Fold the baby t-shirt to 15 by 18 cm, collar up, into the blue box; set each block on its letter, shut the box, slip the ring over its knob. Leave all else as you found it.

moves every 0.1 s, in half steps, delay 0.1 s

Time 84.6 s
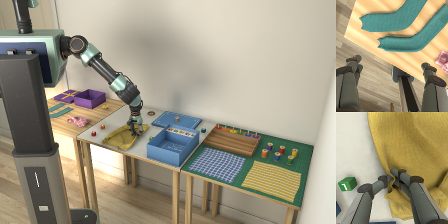C525 R455743674500600500412500547000t500493646i512504648m488506647e455643607 L273712740500600500600500504126t500575645i512426647m488426647e276661661

hold
R497494499499500498500
R496490499499500496500
R492486503495500493500
R489484504494500489500
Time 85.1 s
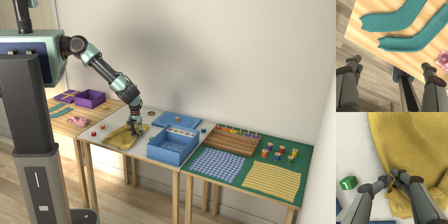C525 R455742674502600499412502547000t500493646i512504648m488506647e455643607 L273712740500600500600500504126t500575645i512426647m488426647e276661661

R484482508493500486500
R484484508490502484500
R482486509490502484500
R482490509490502482500
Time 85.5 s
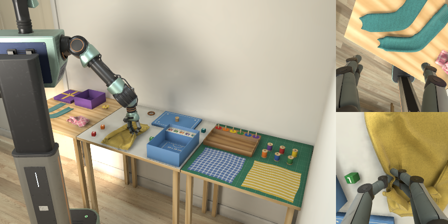C525 R453739676511599493413513547000t500493646i512504648m488506647e451647608 L273712740500600500600500504126t500575645i512426647m488426647e276661661

R482492509491502482500
R484494508491502482500
R483496506491500482500
R481498507490500482500
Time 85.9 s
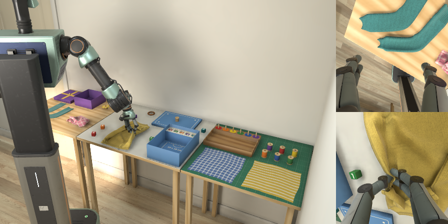C525 R450738678523596487416527547000t500493646i512504648m488506647e442655610 L273712740500600500600500504126t500575645i512426647m488426647e276661661

R482502509490502482500
R482504509491502482500
R484508508492502484500
R486510507493500486500
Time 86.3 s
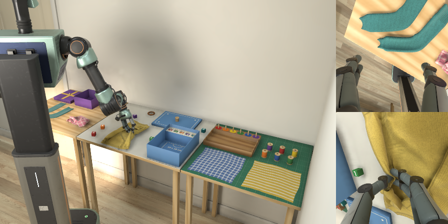C525 R446739680535592480420540545000t500494646i512504648m488506647e430663614 L273712740500600500600500504126t500575645i512426647m488426647e276661661

R489510504494500489500
R492508501495500493500
hold
R499500498
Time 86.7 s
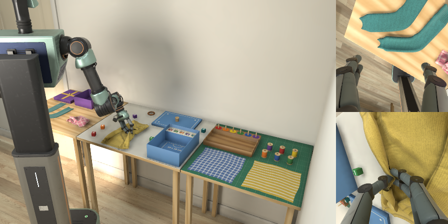C525 R445741681541588476423547544000t500494646i512504648m488506647e422667618 L273712740500600500600500504126t500575645i512426647m488426647e276661660

hold
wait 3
R499496498t500526484
Rt500519489i500485492m500487493
R499496498t500503496i500501497m500500497
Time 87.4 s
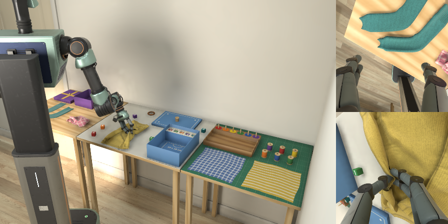C525 R445741681541588476423547544000t500494646i512504648m488506647e421667618 L273712740500600500600500504126t500575645i512426647m488426647e276661660

Rt500490499i500512499m500511499
Rt500487500i500514500m500512500
Rt500486501i500514500m500512501
Rt500496500i500504500m500503501
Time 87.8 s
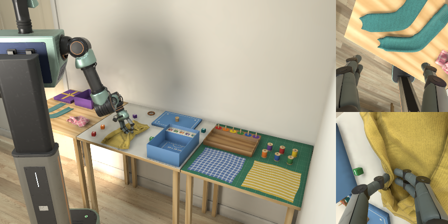C525 R445741681541588476423547544013t500484645i512515647m488515646e421667618 L273712740500600500600500504126t500575645i512426647m488426647e276661660

R494490502t500493500i500507500m500507500
R489480504i500506500
R486470507
R485464505503498501500
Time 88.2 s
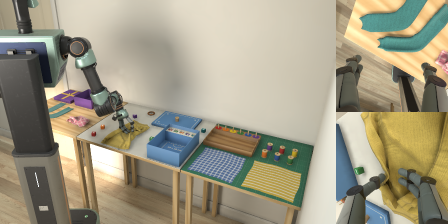C525 R443738681541588476423547544029t500476646i512522646m488522646e421667618 L273712740500600500600500504126t500575645i512426647m488426647e276661660

R491464493505494509500i500501500
R500470475507490519500
R505474456509488525500
R507476442509486526500
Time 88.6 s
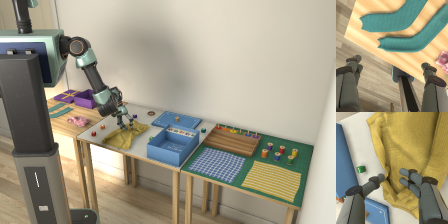C525 R442732679534592482418539541031t500475646i512524646m488524646e426664614 L273712740500600500600500504126t500575645i512426647m488426647e276661661

R508482433509486526500
R506486432509486526500
R505492437508486523500
R504494439507486521500
